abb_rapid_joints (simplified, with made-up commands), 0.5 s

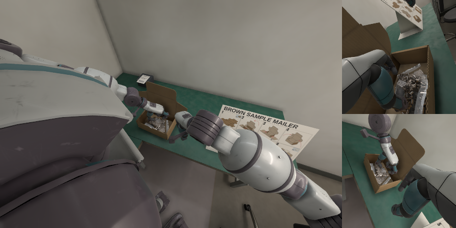R joints 68 13 -84 131 35 -84 46, 333 232 1001, 0 0 -100, 47 88 0, 28, tips 21 24 154, 22 91 155, 8 55 93. L joints 96 105 -128 126 70 -15 -11, 343 453 858, 4 -3 -100, -84 54 -5, 29, tips 24 -24 134, 25 -92 136, 9 -54 93. Torso joints 543. Base. Camera 110 56 1514, 40 46 -80, 75 -66 0
T_ROB_R: MoveAbsJ [68.5,13.1,-83.8,130.8,35.2,-83.8,45.9], v10, fine, tool0;
T_ROB_R: g_MoveTo 28.3;
T_ROB_R: Set_thumb [21.2,24.1,153.7];
T_ROB_R: Set_index [22.0,90.9,154.9];
T_ROB_R: Set_middle [8.3,54.7,92.8];
T_ROB_L: MoveAbsJ [96.4,105.0,-128.1,125.5,70.4,-14.7,-10.8], v10, fine, tool0;
T_ROB_L: g_MoveTo 29.0;
T_ROB_L: Set_thumb [24.1,-23.9,133.7];
T_ROB_L: Set_index [24.7,-92.3,135.6];
T_ROB_L: Set_middle [8.9,-54.3,93.2];
Set_torso [543.4];
Set_base [0.0,0.0,0.0];

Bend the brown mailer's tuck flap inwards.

T_ROB_R: g_MoveTo 28.2;
T_ROB_R: Set_thumb [21.1,23.5,153.7];
T_ROB_R: Set_index [21.8,91.8,154.9];
T_ROB_R: Set_middle [8.2,54.9,93.1];
T_ROB_L: MoveAbsJ [95.6,105.9,-126.1,126.4,72.1,-15.8,-12.0], v20, fine, tool0;
T_ROB_L: g_MoveTo 36.2;
T_ROB_L: Set_thumb [22.0,-17.5,144.1];
T_ROB_L: Set_index [22.6,-99.2,146.0];
T_ROB_L: Set_middle [8.9,-54.6,92.8];
Set_base [0.2,0.0,0.0];
